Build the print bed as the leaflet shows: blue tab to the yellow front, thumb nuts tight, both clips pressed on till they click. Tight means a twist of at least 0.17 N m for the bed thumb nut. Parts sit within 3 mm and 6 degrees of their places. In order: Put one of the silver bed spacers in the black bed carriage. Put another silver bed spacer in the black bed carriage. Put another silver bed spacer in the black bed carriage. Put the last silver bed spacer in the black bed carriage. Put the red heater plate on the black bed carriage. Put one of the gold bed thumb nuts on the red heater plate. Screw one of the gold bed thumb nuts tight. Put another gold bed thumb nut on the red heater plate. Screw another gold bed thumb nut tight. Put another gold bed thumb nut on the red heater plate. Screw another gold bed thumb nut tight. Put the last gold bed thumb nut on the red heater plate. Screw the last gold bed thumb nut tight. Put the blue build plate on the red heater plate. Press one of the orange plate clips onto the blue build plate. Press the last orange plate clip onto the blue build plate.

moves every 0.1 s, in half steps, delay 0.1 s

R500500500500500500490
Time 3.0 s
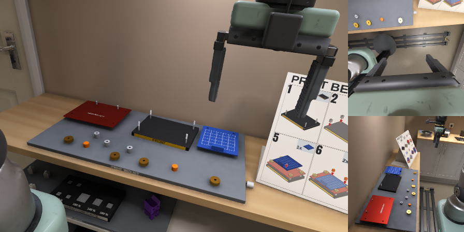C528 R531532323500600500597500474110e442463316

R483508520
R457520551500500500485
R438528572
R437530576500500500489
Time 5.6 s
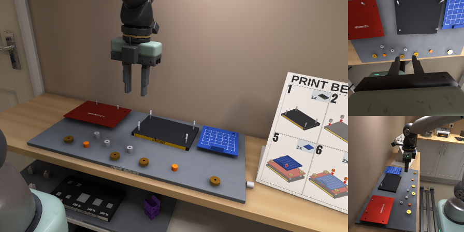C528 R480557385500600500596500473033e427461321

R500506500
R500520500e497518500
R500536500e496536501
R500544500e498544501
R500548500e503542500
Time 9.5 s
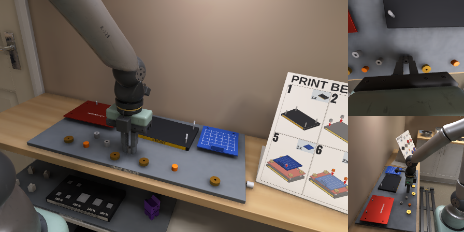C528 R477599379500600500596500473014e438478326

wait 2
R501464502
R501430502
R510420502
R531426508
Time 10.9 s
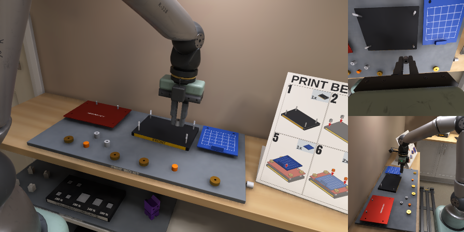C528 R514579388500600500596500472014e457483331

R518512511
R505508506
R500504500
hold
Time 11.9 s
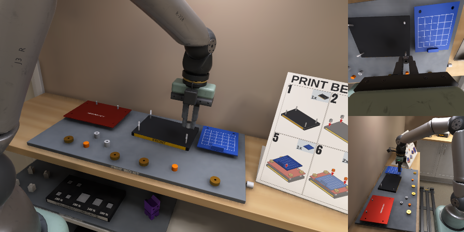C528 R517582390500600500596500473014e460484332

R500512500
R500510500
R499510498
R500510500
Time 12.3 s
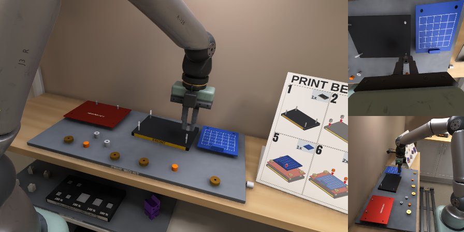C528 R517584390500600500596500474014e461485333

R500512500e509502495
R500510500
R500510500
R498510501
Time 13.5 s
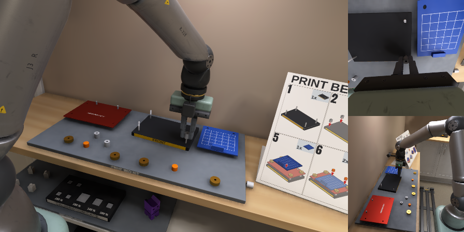C528 R517591390500600500596500473014e465486334

R498510501
R498510501
R500512500
R500512500
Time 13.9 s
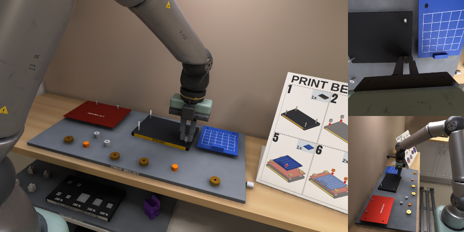C528 R517594390500600500596500473014e465487334

R500510500
R500508500
hold
hold
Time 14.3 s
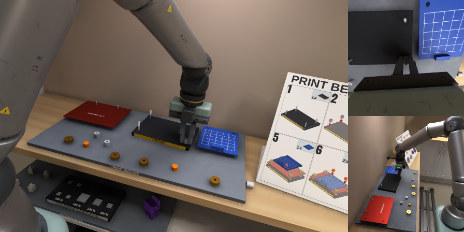C528 R517596390500600500596500473014e466488335

R500500500500500500520
hold
hold
hold
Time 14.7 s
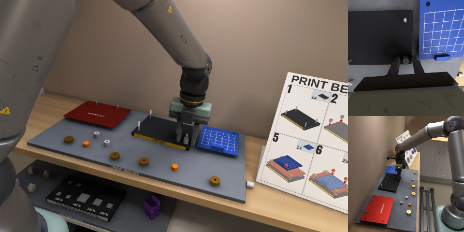C528 R517596390500600500596500473034e466488335

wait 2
R499468498
R493440498
R466444495
R438464493
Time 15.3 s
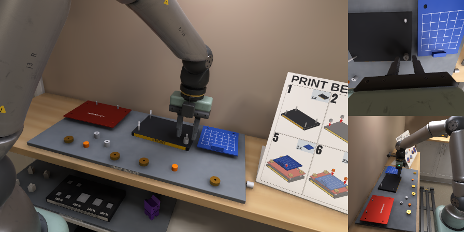C528 R516587390500600500596500473034e460484332

R416482491
R407496491
R404502491
R403504489
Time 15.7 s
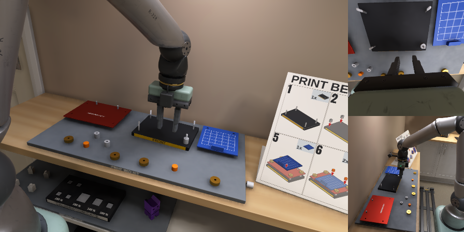C528 R497584388500600500596500473034e445479328

R404504488
R404504488
R409502489
R416502491
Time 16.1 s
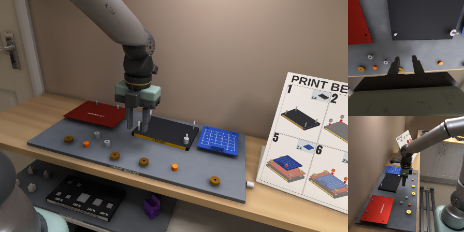C528 R476585386500600500596500473034e430477324

R430502492
R445502492
R462502496
R477502498
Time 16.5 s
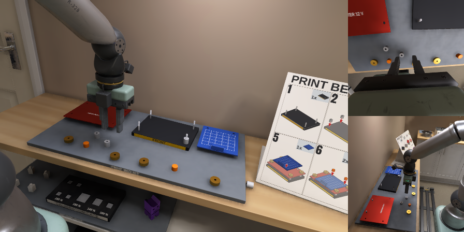C528 R461586384500600500596500473034e422476320

R492500499
hold
hold
hold
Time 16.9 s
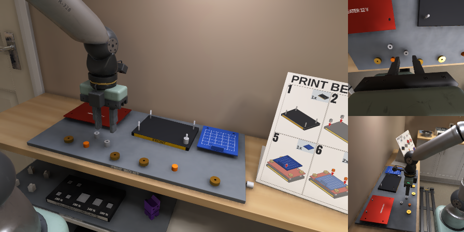C528 R460586384500600500596500473034e422476320

hold
R500522500
R500544500
R501552502
R501546502502500499500
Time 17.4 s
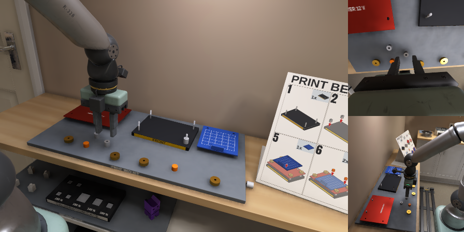C528 R460592384500600499596500473034e427476323

R498534501
R498520501
R500510500
hold
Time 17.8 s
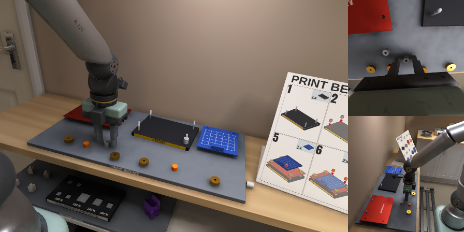C528 R460599384500600500596500473034e432477326

hold
R500500500500500500466
hold
hold
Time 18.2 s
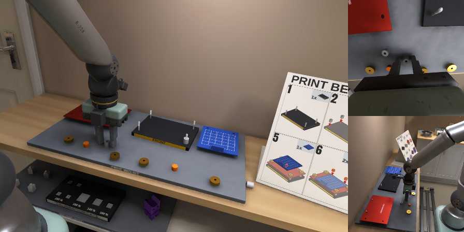C528 R460599384500600500596500473015e432477326

hold
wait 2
R500468500
R501434502
R505422506
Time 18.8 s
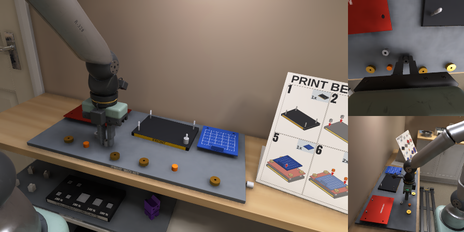C528 R460594384500600500596500473015e426476322

R514428519
R531448542
R547468566
R556486579
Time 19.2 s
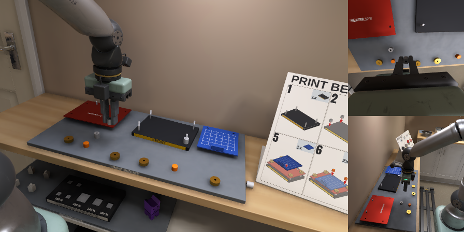C528 R465580391500600500596500473015e429477324

R557496583e592516550
R558500585e593522552
R559498583503502500500e586526553
R557498583
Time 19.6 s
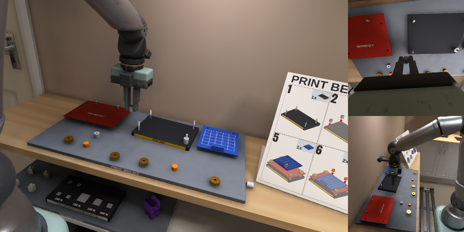C528 R477579409499600500596500473015e449481335

R554500577
R537508555
R519514531
R508512515
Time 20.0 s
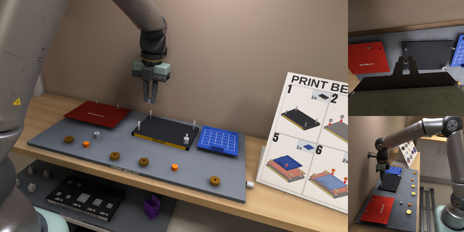C528 R487580423499600500596501473015e459487345

R502508506
hold
hold
hold
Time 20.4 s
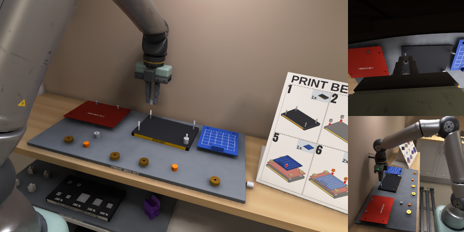C528 R488581424500600501596500473015e460488345

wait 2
R498504501
R498508501
R498510501499498498500
R497510500
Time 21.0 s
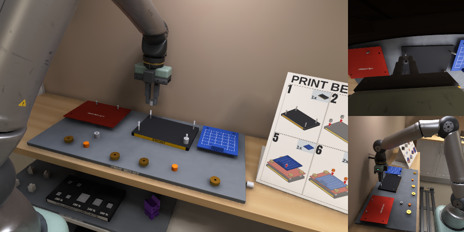C528 R488582425500600500596500473015e460488346

R497510500
R500512500
R500512500
R500510500
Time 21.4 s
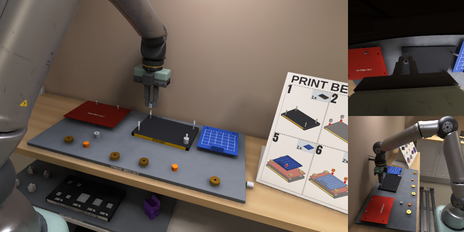C528 R487585425500600500596500473015e461488347

R500510500
R500510500
R500510500
R500510500
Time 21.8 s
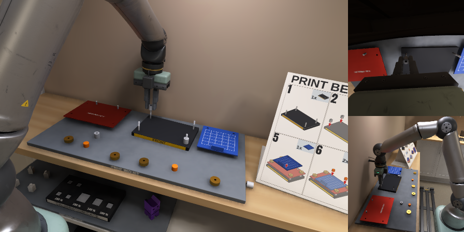C528 R487587425500600500596500474015e461489347

R500512500
R500512500
R500510500
R500510500
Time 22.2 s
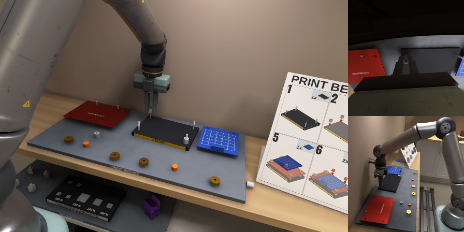C528 R487590425500600500596500474015e462490348

R500512500
R500512500
R500510500
R500510500
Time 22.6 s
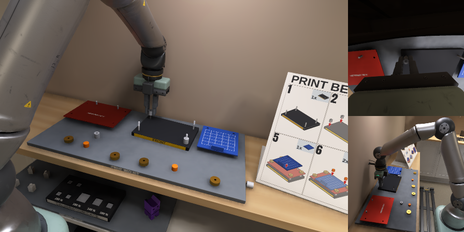C528 R487592425500600500596500474015e463490349

R500510500
R500510500
R500510500
R500512500
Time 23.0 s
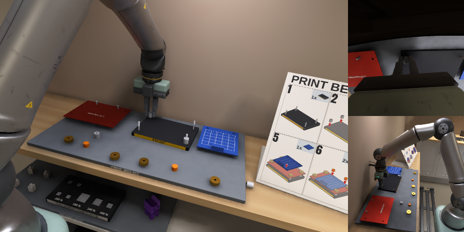C528 R487594425500600500596500473015e463491350

R500510500
hold
hold
R500500500498500501519
hold
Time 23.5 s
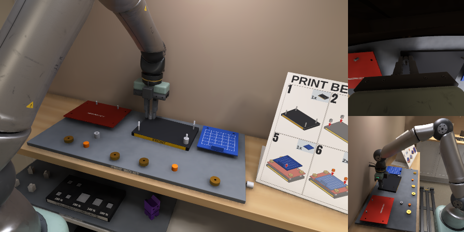C528 R487595425500600500596500474015e464491350

hold
hold
hold
hold
R499470498
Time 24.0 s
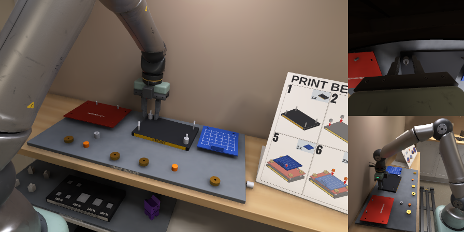C528 R487595425500600499596500474034e464491350

R493440495
R471442475
R448466458
R433486444
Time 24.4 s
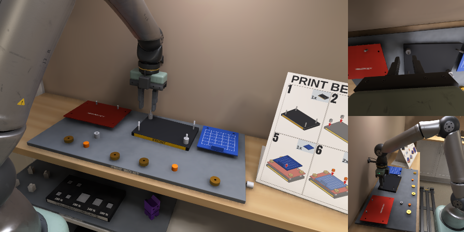C528 R481585420500600500596500473034e456485343

R426500440
R424504437
R425504438
R429504440
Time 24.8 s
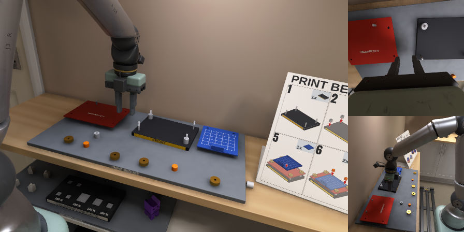C528 R464585406500600500596500473034e441479333

R433504444
R442504452
R456502464
R471502475
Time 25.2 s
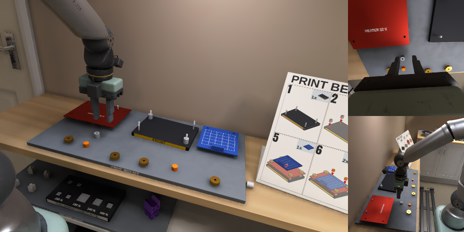C528 R452586396500600500596500473034e428477325

R481500485
R492500494500500500500
hold
hold
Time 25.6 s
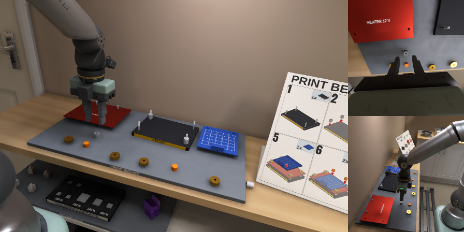C528 R449586394500600500596500473034e425476323

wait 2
R500522500
R500544500
R501550502
R500544500
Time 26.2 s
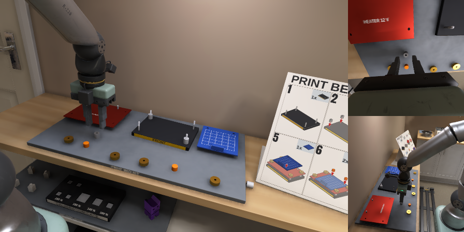C528 R449592394500600500596500474034e431477327

R500534500
R500520500
R500510500
hold
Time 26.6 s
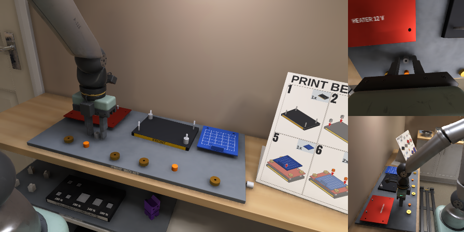C528 R449599394500600500596500473034e435478330

hold
R500498500501500502466
hold
R500500500
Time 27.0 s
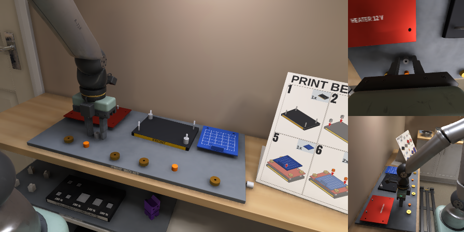C528 R449599394500600500596500473019e435478330

hold
hold
hold
R500466500
R501432502
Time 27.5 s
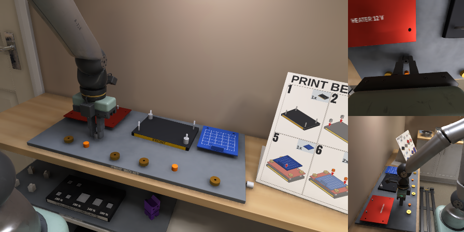C528 R449598394499600500596501473015e432477328

R510418502
R529426506
R560448514497500500500
R587474520
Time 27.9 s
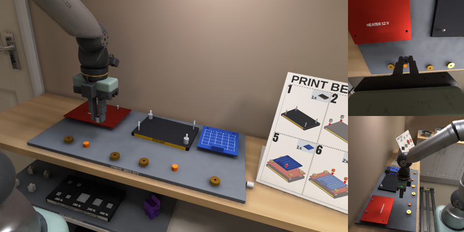C528 R454581395500600500596500474015e427476323

R602492523
R605496523
R606498524e573514526
R605500523e576518524
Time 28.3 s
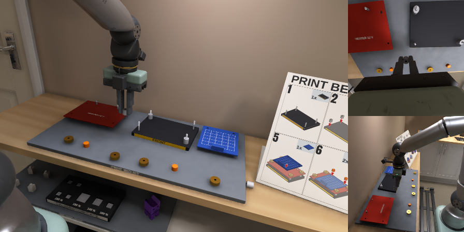C528 R476579400499600499596500473015e442479330

R605500523e574522523
R603500524e569524525
R605498523e569528525
R605498523e569532525
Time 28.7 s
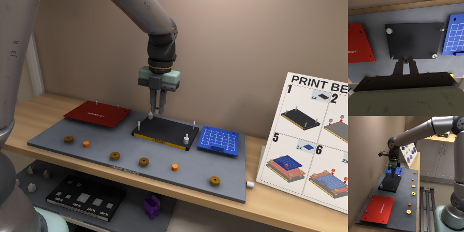C528 R499579405499600499596500473015e458484336

R603500524
R599500522
R572506519
R542514514
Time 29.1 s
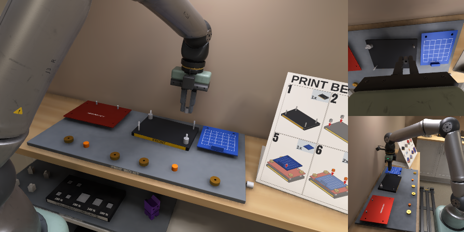C528 R521579410499600499596500473015e472492341

R516514510
R502508506
R500502503
hold
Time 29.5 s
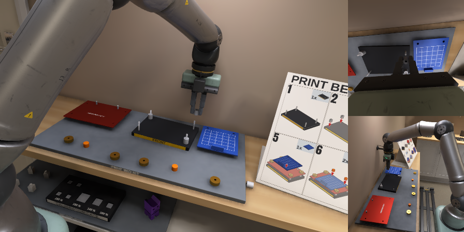C528 R525581411500600499596500473015e474494343

hold
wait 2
R499504498
R497508500502502499500
R500510500
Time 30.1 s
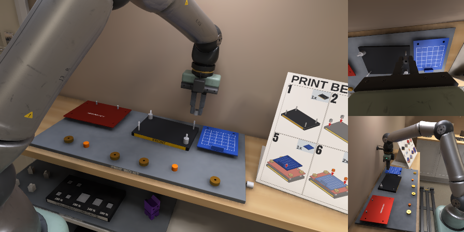C528 R525582411500600499596500473015e473494343

R500510500
R500512500
R500510500
R500510500
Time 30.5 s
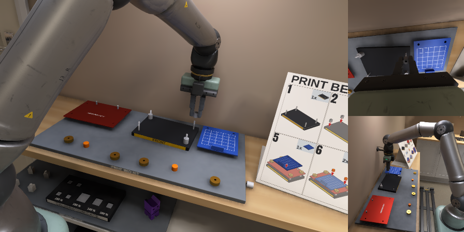C528 R525584411500600500596500473015e474494343

R500510500
R500512500
R500512500
R500510500
